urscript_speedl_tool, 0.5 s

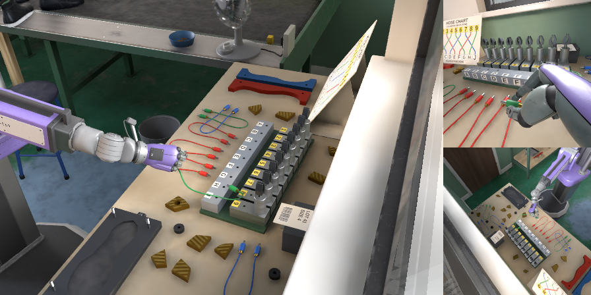R -161 879 1107, 38 68 63, 91 -15 -39, 0, tips 15 34 123, 16 57 121, 7 33 70, -8 29 64, -17 31 56. Base. Camera 962, -3 61 79, 100 4 0

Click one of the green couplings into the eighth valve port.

speedl(in_tool([0.155, 0.142, -0.169, 0.16, 0.24, 0.04]), a=5)
rq_move(255)
set_thumb([0.002, 0.020, -0.010])
set_index([0.004, -0.018, -0.009])
set_middle([0.000, 0.000, 0.000])
set_ring([0.000, 0.000, 0.000])
set_little([0.000, 0.000, 0.000])
set_base([0.000, 0.000, 0.000])
